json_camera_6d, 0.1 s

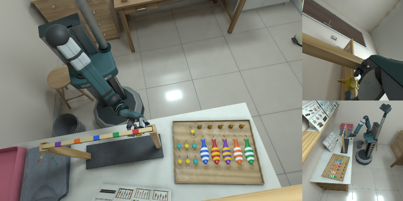R -55 156 741, 17 92 -36, 83 -33 -45, 25, tips 16 19 107, 16 75 108, 6 43 70. Base. Camera 1908, -10 -40 -91
{"arm": {"position": [-0.055, 0.156, 0.741], "rotation": [0.534, 0.223, 0.816, 0.829, -0.327, -0.453], "gripper": 0.025, "thumb": [0.016, 0.019, 0.107], "index": [0.016, 0.075, 0.108], "middle": [0.006, 0.043, 0.070]}, "base": [0.000, 0.000, 0.000]}

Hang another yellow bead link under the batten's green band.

{"arm": {"position": [-0.057, 0.150, 0.744], "rotation": [0.533, 0.222, 0.816, 0.829, -0.330, -0.452], "gripper": 0.025, "thumb": [0.016, 0.019, 0.106], "index": [0.016, 0.075, 0.107], "middle": [0.006, 0.043, 0.074]}, "base": [0.000, 0.000, 0.000]}
